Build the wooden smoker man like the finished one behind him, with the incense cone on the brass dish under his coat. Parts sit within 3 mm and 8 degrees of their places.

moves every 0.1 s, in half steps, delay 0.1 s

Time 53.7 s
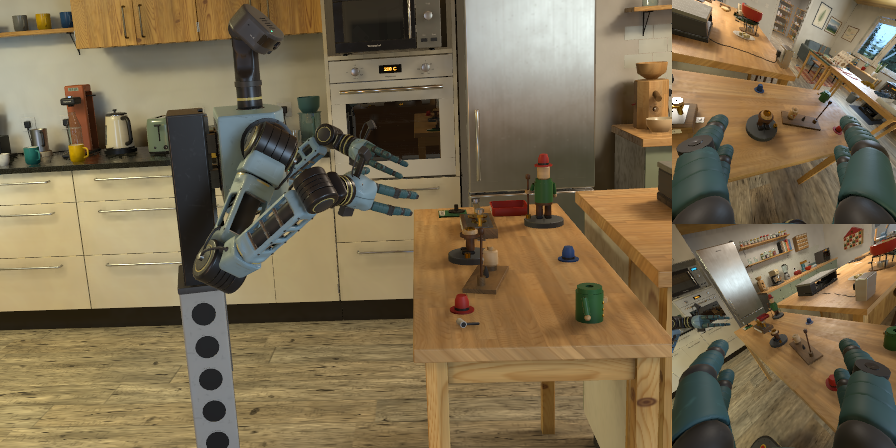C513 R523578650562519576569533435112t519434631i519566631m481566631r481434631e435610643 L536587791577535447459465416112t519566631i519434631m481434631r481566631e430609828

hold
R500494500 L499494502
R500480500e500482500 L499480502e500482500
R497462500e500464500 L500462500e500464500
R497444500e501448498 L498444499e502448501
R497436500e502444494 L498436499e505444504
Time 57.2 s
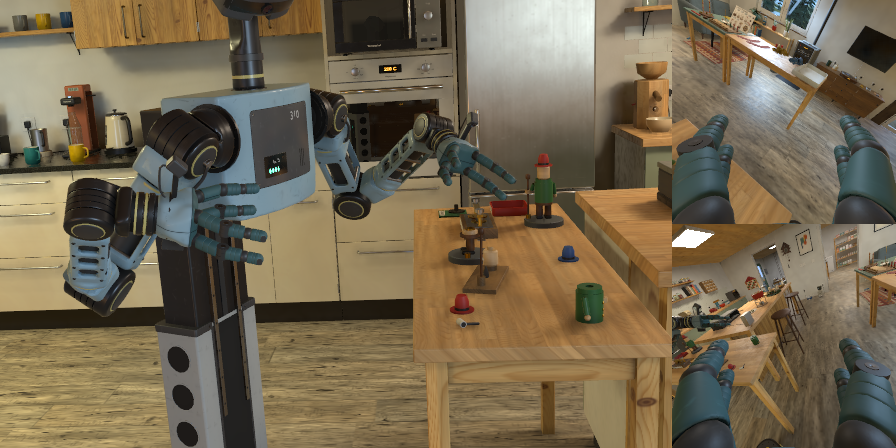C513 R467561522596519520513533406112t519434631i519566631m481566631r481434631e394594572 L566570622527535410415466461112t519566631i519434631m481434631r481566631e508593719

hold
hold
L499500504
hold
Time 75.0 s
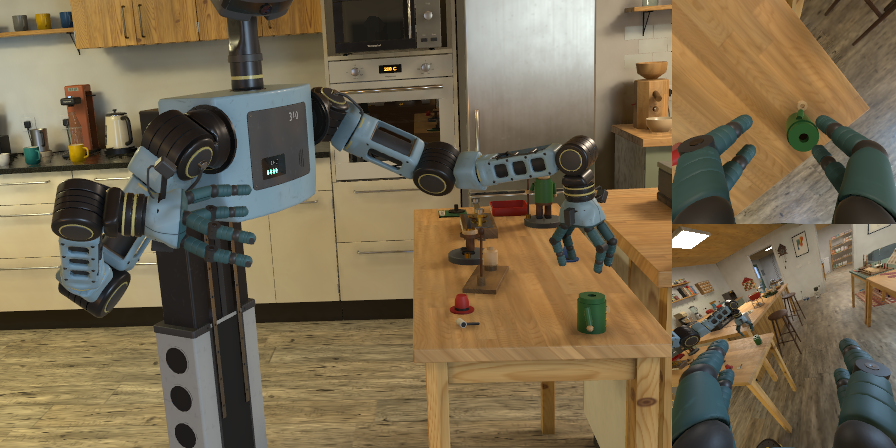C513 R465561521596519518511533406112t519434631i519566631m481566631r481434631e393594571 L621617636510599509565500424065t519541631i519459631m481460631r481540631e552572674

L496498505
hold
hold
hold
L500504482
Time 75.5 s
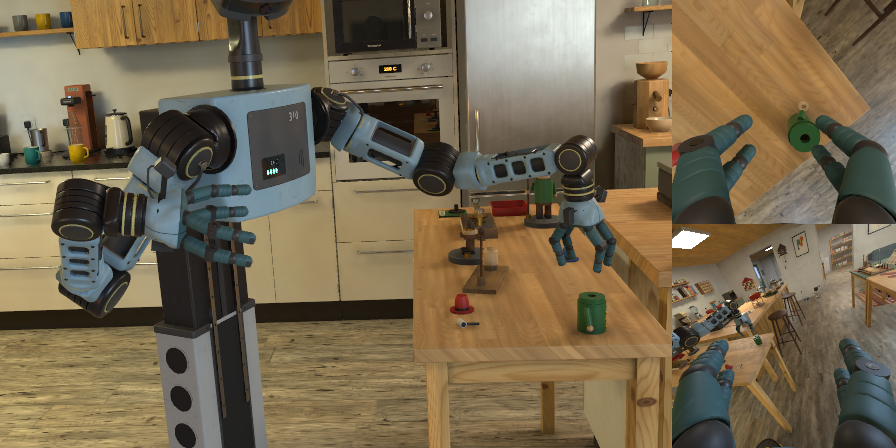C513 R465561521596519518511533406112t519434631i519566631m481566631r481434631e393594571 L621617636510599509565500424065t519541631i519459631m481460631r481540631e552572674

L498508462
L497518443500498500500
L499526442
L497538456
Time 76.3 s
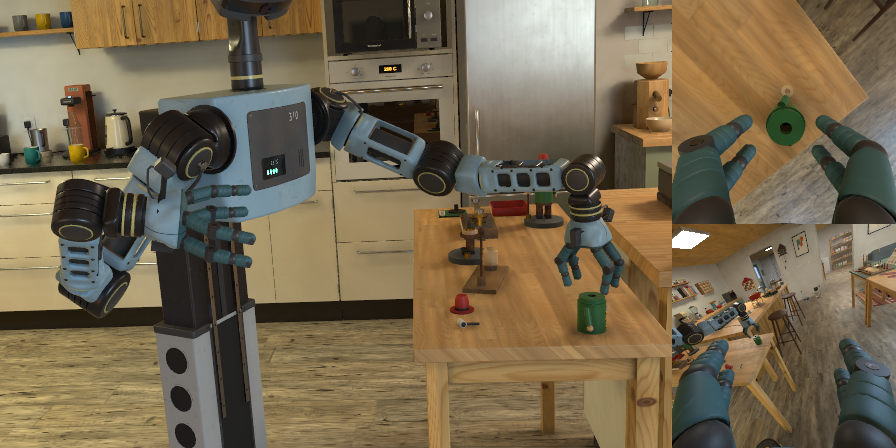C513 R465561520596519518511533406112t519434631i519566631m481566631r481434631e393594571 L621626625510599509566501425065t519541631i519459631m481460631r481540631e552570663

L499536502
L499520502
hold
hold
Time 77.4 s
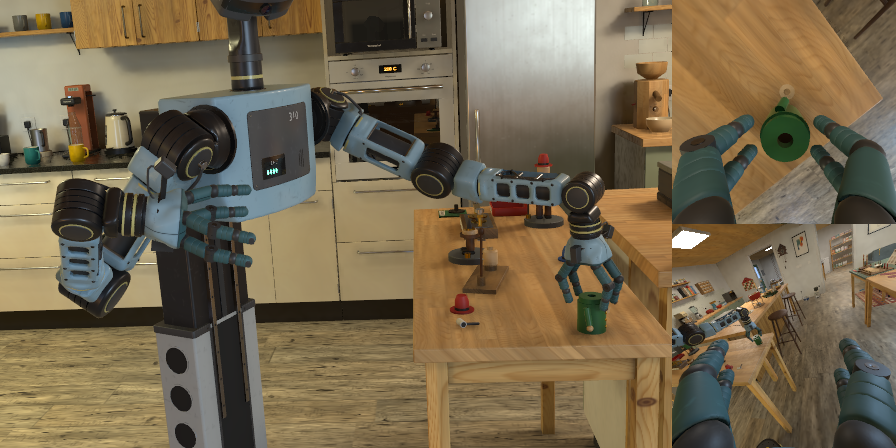C513 R465561520596519518511533406112t519434631i519566631m481566631r481434631e393594571 L621633625510599509566500425055t519535631i519464632m481465631r481536632e551570661

Lt500499500i500504500m500504500r500496500
Lt500495499i500507499m500507499r500492499
Lt500491498i500512497m500513497r500487497
Lt500488497i500517495m500518495r500482495
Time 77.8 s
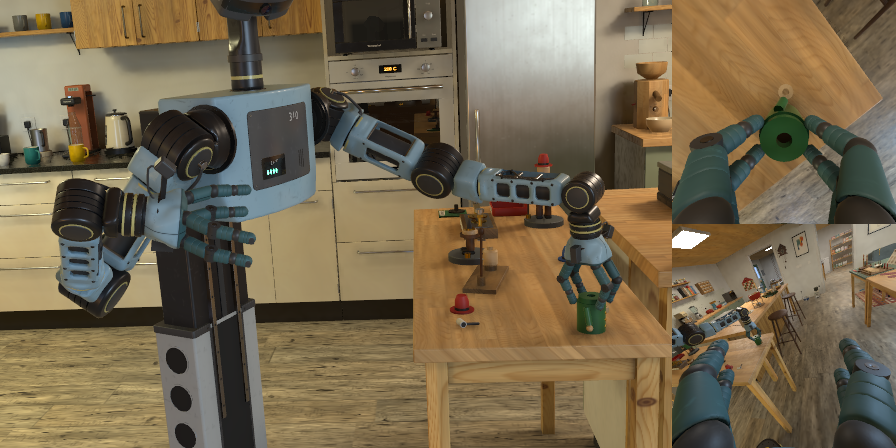C513 R465561520596519518511533406112t519434631i519566631m481566631r481434631e393594571 L621633625510599509566500425039t519528631i519472631m481472631r481529631e551570661

hold
hold
Lt500496499i500507498m500510497r500490497
L497494503
L497482503
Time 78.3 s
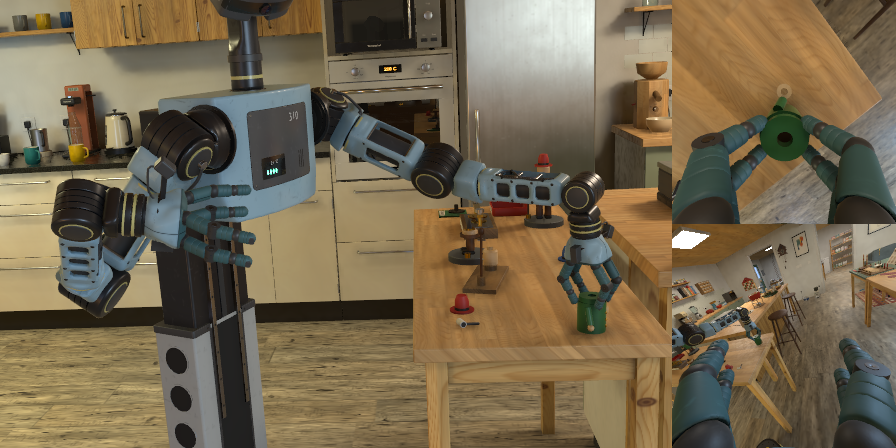C513 R465561520596519518511533406112t519434631i519566631m481566631r481434631e393594571 L621633625510599509566500425033t519524630i519475630m481474631r481527631e551570661

L499464502m500509498
L499446502e509488515
L497440500
L497444500i500509498m500511497r500488497
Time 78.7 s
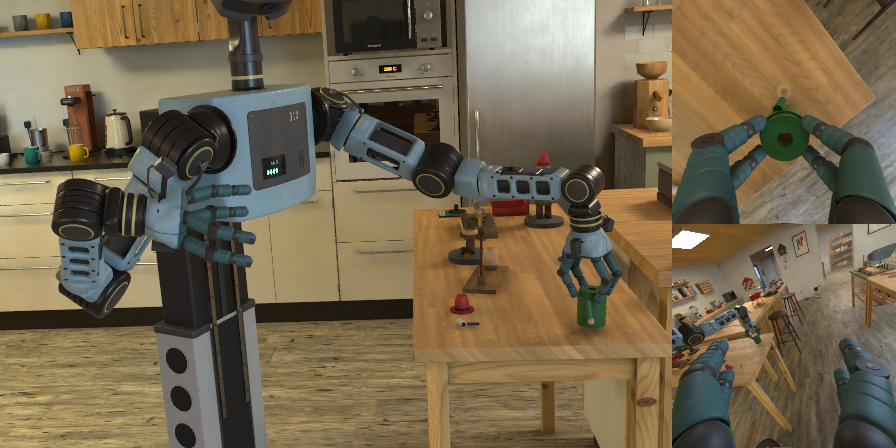C513 R465561521596519518511533406112t519434631i519566631m481566631r481434631e393594571 L621629625510599509566500425033t519525630i519475630m481474631r481527631e551570662

L497458503t499494499i500511498m500513497r500486497
L499476502t499493498i500513497m500515496r500484496
hold
L499496502t500493498
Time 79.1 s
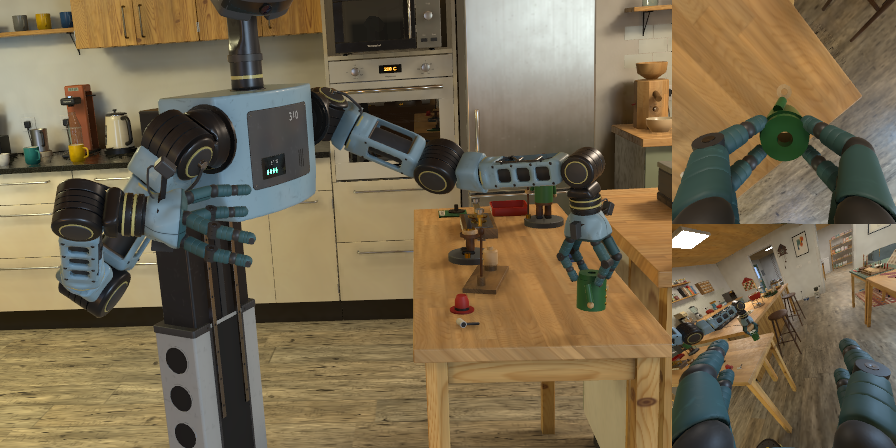C513 R465561521596519518511533406112t519434631i519566631m481566631r481434631e393594571 L621621625511599509566500425033t519524630i519475630m481474631r481527631e553569664

hold
hold
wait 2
L492494522500502500500
L486490548500506500500
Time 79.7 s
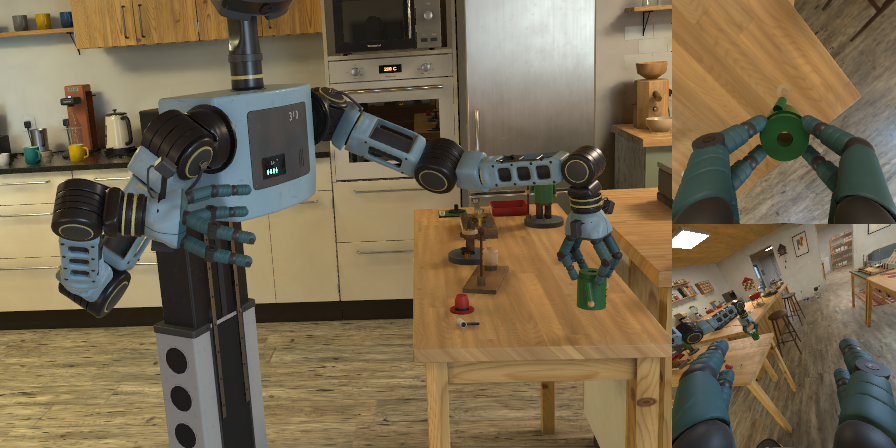C513 R465561521596519518511533406112t519434631i519566631m481566631r481434631e393594571 L621621625510599509566500425033t519524630i519475630m481474631r481527631e553568664

L477482585498518499500
L470476612498532499500
L465472631498552499500
L464470639500568500500
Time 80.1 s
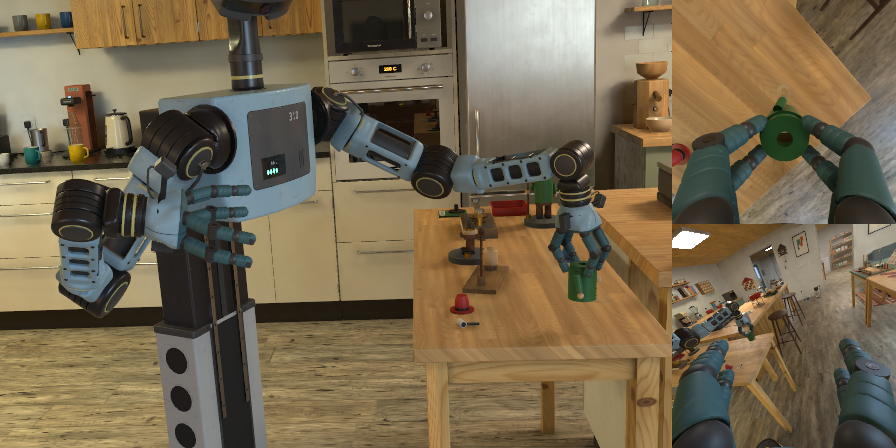C513 R465561520596519518511533406112t519434631i519566631m481566631r481434631e393594571 L618618636512599507559499420033t519524630i519475630m481474631r481527631e551574677

L464470641500580500500e463490656
L463470640500586500500
L461470642500586500500
L461470642500586500500
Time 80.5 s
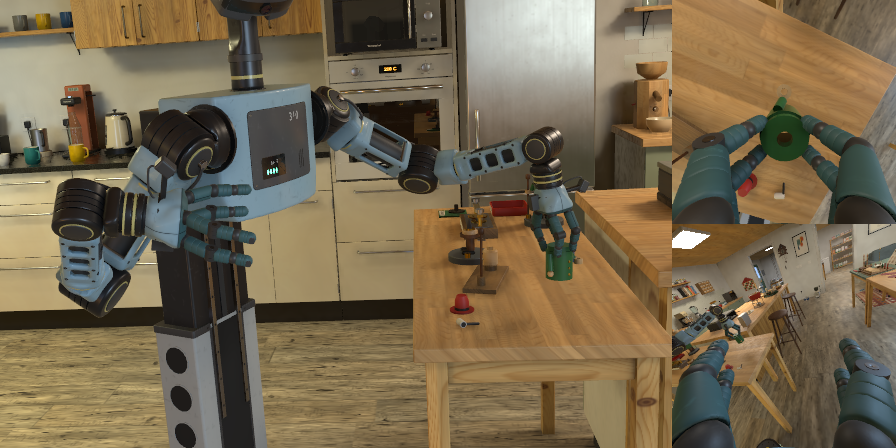C513 R465561521596519518511533406112t519434631i519566631m481566631r481434631e393594571 L612614659515599501521498402033t519524630i519475630m481474631r481527631e545575703

L463470643500586500500
L463470643497588500500
L464468639498588499500e431422593
L465468634498588499500e432464563
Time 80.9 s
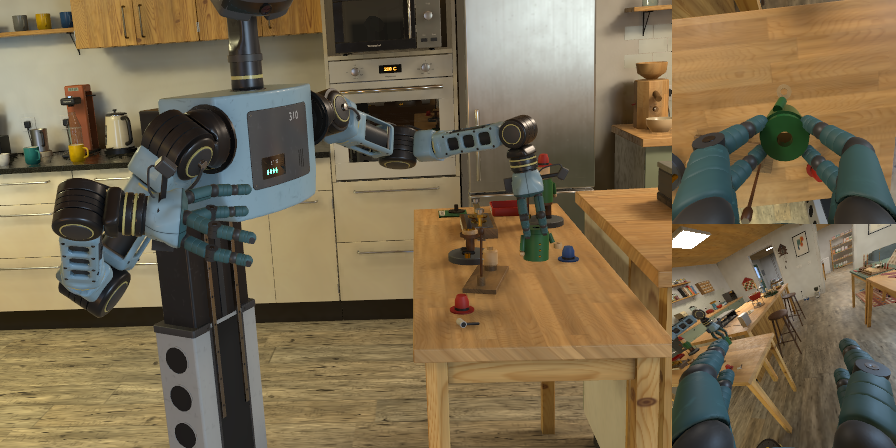C513 R465561521596519518511533406112t519434631i519566631m481566631r481434631e393594571 L606610682514599493472498404033t519524630i519475630m481474631r481527631e534564726

L465468634501588498500
L464472639501586498500
L463474643501586498500
L464476644501586498500
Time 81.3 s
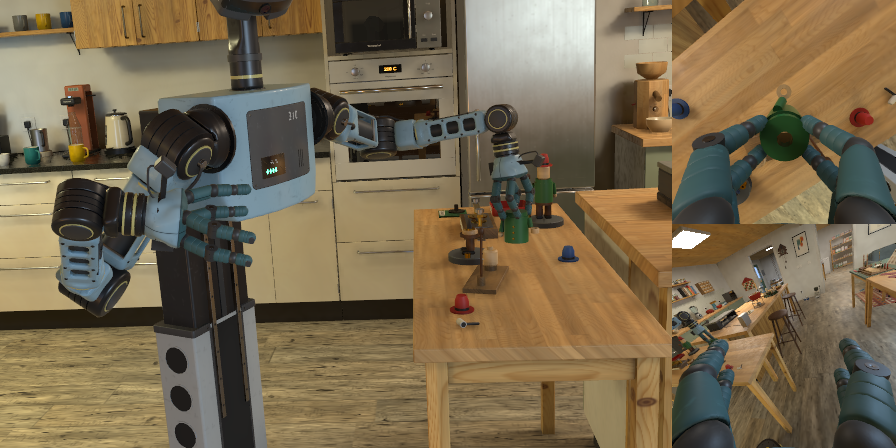C513 R465561521596519518511533406112t519434631i519566631m481566631r481434631e393594571 L600604704510599486429498430033t519524630i519475630m481474631r481527631e523561735

L464478644502586501500
L463480643503586500500
L461482642503586500500
L463484640503584500500
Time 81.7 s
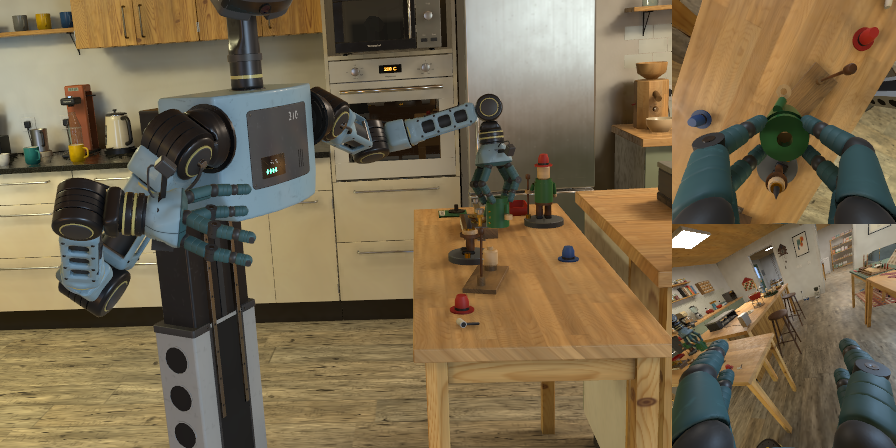C513 R465561521596519518511533406112t519434631i519566631m481566631r481434631e393594571 L594600728503598483404498473032t519524630i519475630m481474631r481527631e518562737

L464488639503576500500
L465494634502566501500
L466502620502548501500
L472510601503532500500
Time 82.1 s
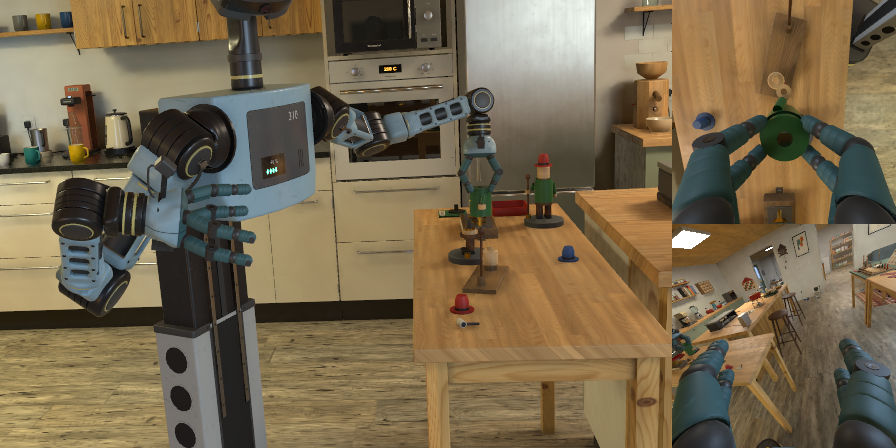C513 R465561521596519518511533406112t519434631i519566631m481566631r481434631e393594571 L588598752496598483402499518032t519524630i519475630m481474631r481527631e519557738

L480520572503518500500
L486524545
L491518524
hold
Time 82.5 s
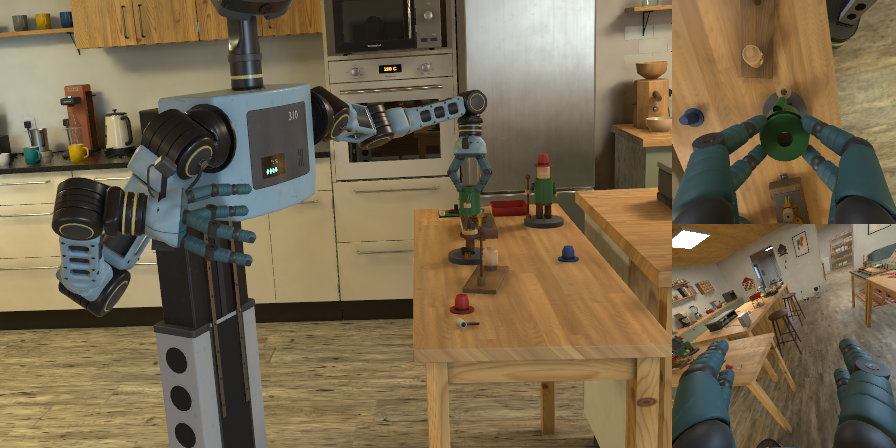C513 R465561521596519518511533406112t519434631i519566631m481566631r481434631e393594571 L585601765494598484405499532032t519524630i519475630m481474631r481527631e521553738

Lt499497500i501507498m501509498r501490498
Li501507498m501509498r501490498
Li501507498m501509498r501490498
Lt500496499i501507498m501509498r501489498
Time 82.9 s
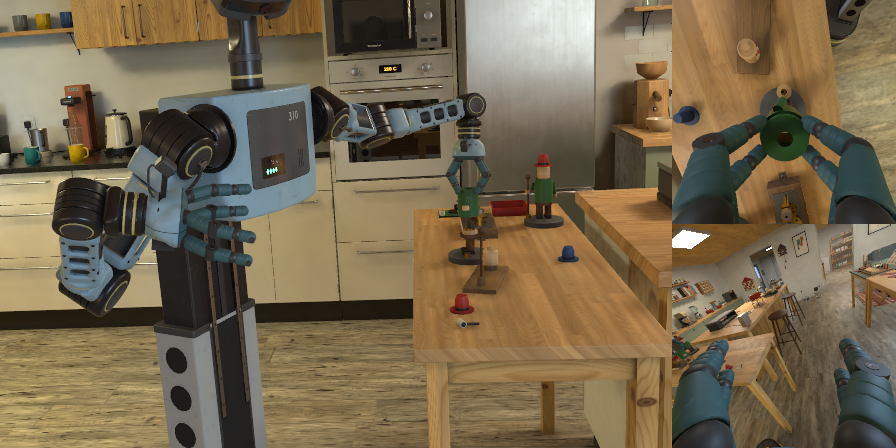C513 R465561521596519518511533406112t519434631i519566631m481566631r481434631e393594571 L584602767493599484405499532033t519525630i519475630m481474631r481528631e521553738

hold
hold
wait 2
L498498496
L499498494
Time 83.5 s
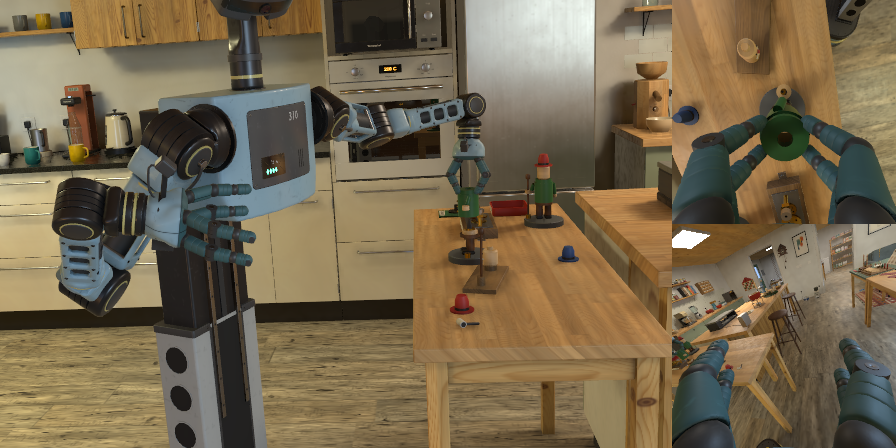C513 R465561521596519518511533406112t519434631i519566631m481566631r481434631e393594571 L584603767493599485405499532033t519525630i519475630m481474631r481528631e521554738

hold
hold
hold
L498516499
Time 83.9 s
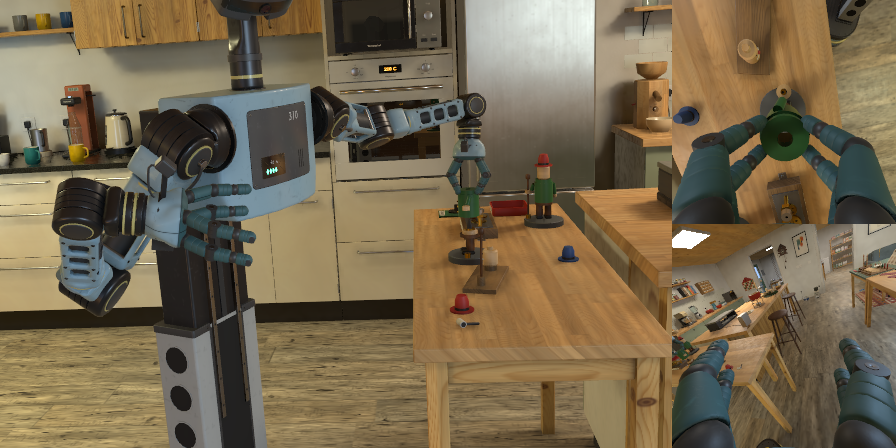C513 R465561521596519518511533406112t519434631i519566631m481566631r481434631e393594571 L584603766493599485405499532033t519525630i519475630m481474631r481528631e521554738

L501532498
L501546498e501502498
L501546498t499495499i501508498m501510498r501488497
L498540499t499494498i501510497m501512497r501486496
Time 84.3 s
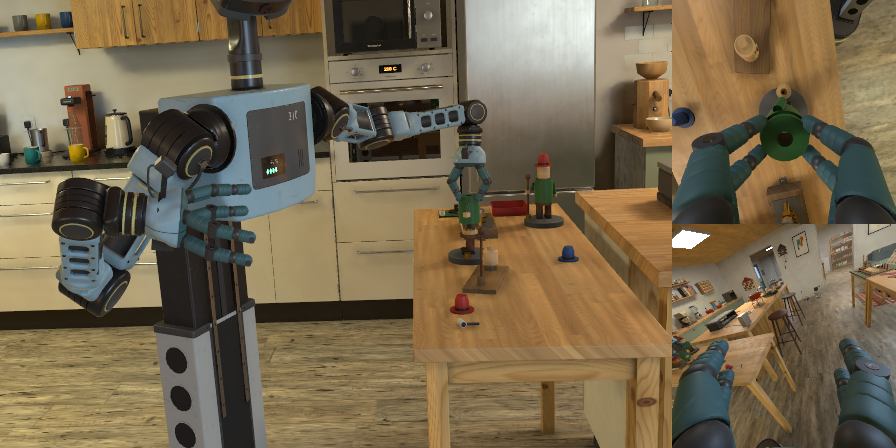C513 R465561521596519518511533406112t519434631i519566631m481566631r481434631e393594571 L585608766493599485405499532033t519525630i519475630m481474631r481528631e521554738

L498532499t499493498i501511497m501514497r501485496
L498524499t500493498i501512496m501515496r501484495
L498518499t500497499i501507498m501509498r501490497
L498510499i501507498m501509498r501490498
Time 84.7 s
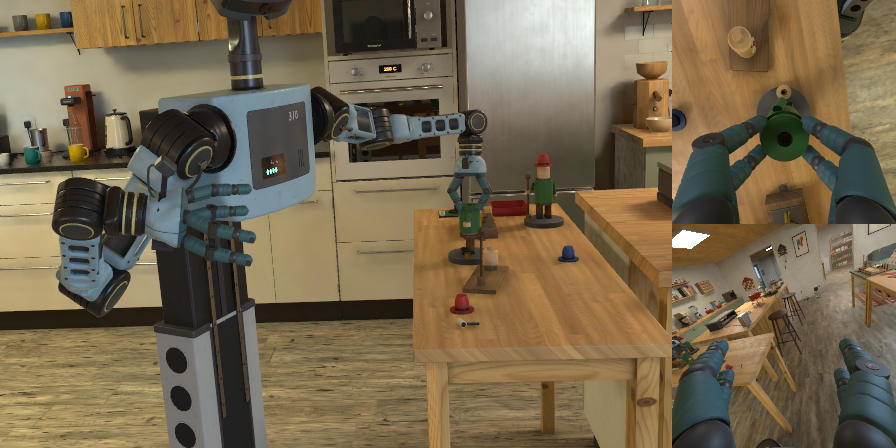C513 R465561521596519518511533406112t519434631i519566631m481566631r481434631e393594571 L585614767493599485405499532033t519524630i519475630m481474631r481527631e522555738

Li501507498m501509498r501490498
Li501507498m501509498r501490498
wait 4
Lt500498500i500504499m500505499r500495499
Lt500500501i500500501m500499500r500500499
Lt500502500i500498500m500498500r500502500
Lt500504500i500496500m500496500r500504500
L498500499t500511500i500488500m500490500r500510500
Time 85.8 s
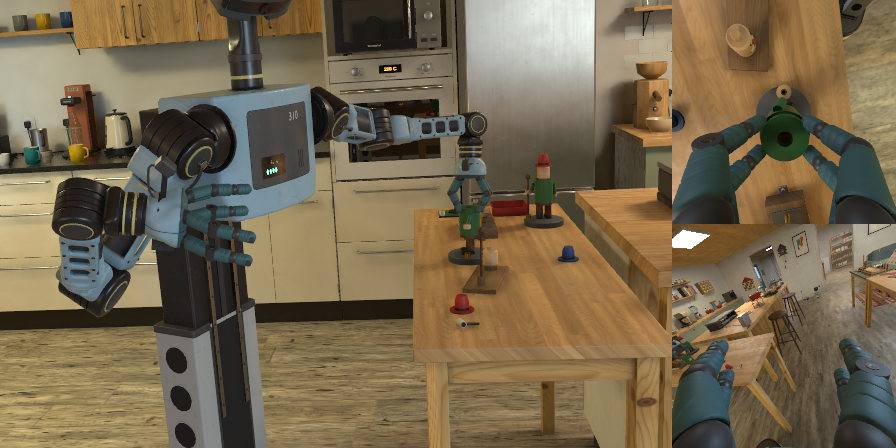C513 R465561521596519518511533406112t519434631i519566631m481566631r481434631e393594571 L585615767493599485405499532035t519526631i519474631m481472631r481529631e522555737

Lt500515500i500484500m500486500r500514500
Lt500511500i500488500m500490500r500509500
Lt500505500i500494500r500504500
hold
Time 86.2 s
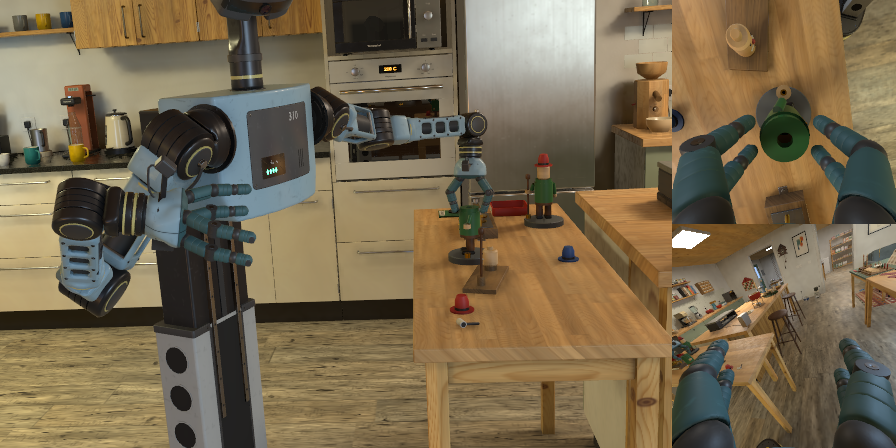C513 R465561521596519518511533406112t519434631i519566631m481566631r481434631e393594571 L585615767493599485405499532062t519539631i519461631m481461631r481540631e522555737

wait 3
L498482499
L498464499
L498448499
L497442495
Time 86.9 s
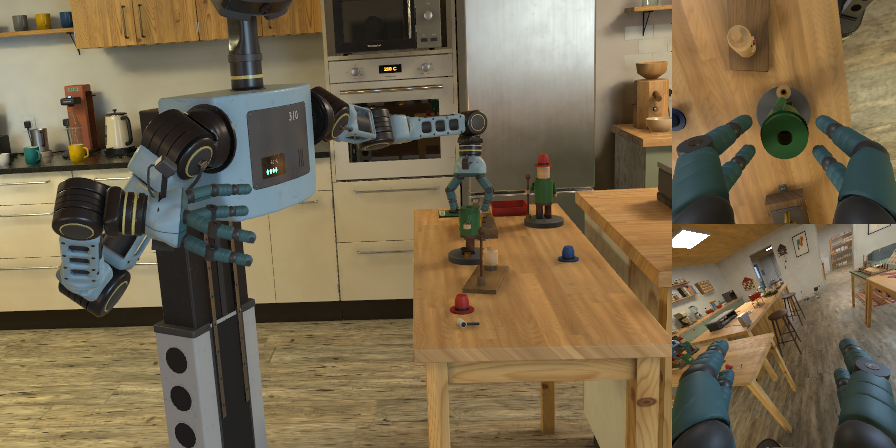C513 R465561521596519518511533406112t519434631i519566631m481566631r481434631e393594571 L585613767493599485405499532065t519540631i519459631m481460631r481541631e522555738

L496450486503494500500
L495462475504484498500
L493478461507464495500
L491490451506444492500
